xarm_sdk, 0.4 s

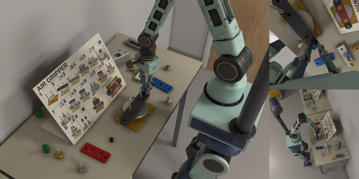R 363 -4 93, 0 0 -100, 93 -37 0, 26. Base. Camera -53 844 1054, 34 -61 -72, -87 -50 1
arm.set_servo_cartesian([363.0, -4.4, 92.8, -179.8, 0.0, 68.2])
arm.set_gripper_position(158)
base.move(0.0, 0.0, 0.0)

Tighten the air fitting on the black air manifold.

arm.set_servo_cartesian([362.0, -4.4, 93.1, -179.8, 0.1, 120.8])
